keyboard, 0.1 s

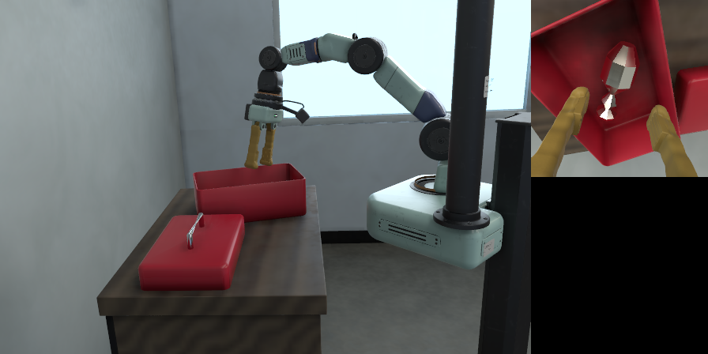R -27 269 1061, -19 98 -9, -40 -17 -90, 65. Camera 391, -1 28 96, 100 5 0

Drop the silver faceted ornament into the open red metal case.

> d1 r4
